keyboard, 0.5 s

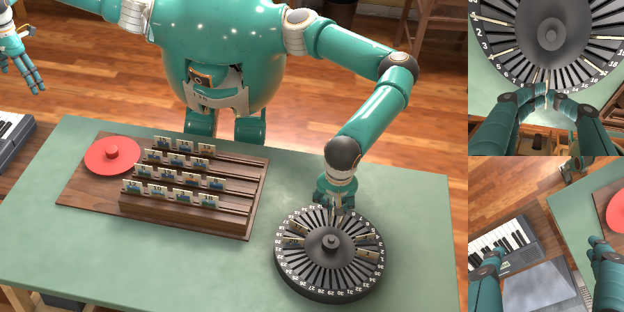R -587 846 1141, 0 100 0, 80 0 -60, 126, tips 0 -75 146, 12 74 147, -12 74 147. L 243 946 771, 9 97 21, -99 6 13, 0, tips 0 8 144, 12 -6 146, -12 -6 146. Base. Camera 1039, 0 71 70, 100 0 0

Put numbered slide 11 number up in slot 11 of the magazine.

L> f18 w4 k8 j1
